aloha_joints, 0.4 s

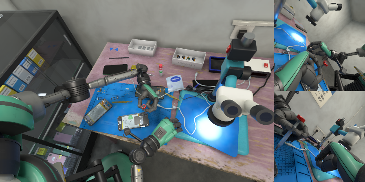R joints 28 13 -63 97 -42 -54 68, 514 85 49, 61 10 -79, 76 24 61, 0, tips 14 40 124, 22 48 125, 4 50 125, -12 51 122, -28 53 109. L joints 44 33 -38 48 126 -103 -24, 429 185 83, -80 -57 -15, -58 81 2, 0, tips 19 -37 106, 19 -54 107, 6 -46 62, -10 -43 56, -22 -42 51. Torso joints 246. Camera 362 -77 694, 13 52 -84, 88 -45 -15
[0.773, 0.575, -0.657, 0.829, 2.192, -1.801, -0.415, 0.00, 0.019, -0.037, 0.106, 0.019, -0.054, 0.107, 0.006, -0.046, 0.062, -0.010, -0.043, 0.056, -0.022, -0.042, 0.051, 0.497, 0.234, -1.108, 1.698, -0.729, -0.937, 1.182, 0.00, 0.014, 0.040, 0.124, 0.022, 0.048, 0.125, 0.004, 0.050, 0.125, -0.012, 0.051, 0.122, -0.028, 0.053, 0.109, 0.246]

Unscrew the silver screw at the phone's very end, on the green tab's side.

[0.624, 0.674, -0.598, 1.025, 2.273, -1.598, -0.368, 0.01, 0.020, -0.052, 0.098, 0.022, -0.039, 0.097, 0.006, -0.045, 0.063, -0.011, -0.043, 0.056, -0.022, -0.042, 0.051, 0.497, 0.232, -1.108, 1.693, -0.730, -0.935, 1.184, 0.00, 0.015, 0.042, 0.123, 0.022, 0.051, 0.125, 0.004, 0.050, 0.125, -0.012, 0.051, 0.122, -0.028, 0.053, 0.109, 0.246]
